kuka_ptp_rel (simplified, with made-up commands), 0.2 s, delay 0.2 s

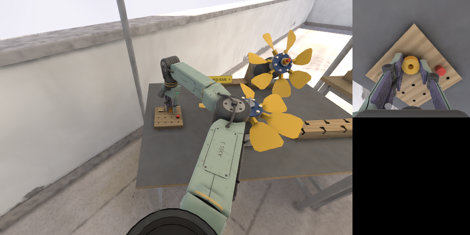R joints 37 95 -89 68 -86 93 -103, 857 -25 48, -1 0 -100, -70 -71 0, 30. Torso joints 605. Base. Camera 239 -6 559, 72 -5 -69, -7 -100 0

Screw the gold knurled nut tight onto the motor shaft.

PTP_REL {A1 3.53, A2 3.16, A3 2.47, A4 1.57, A5 2.19, A6 3.09, A7 -3.08}
GRIP(19.2)
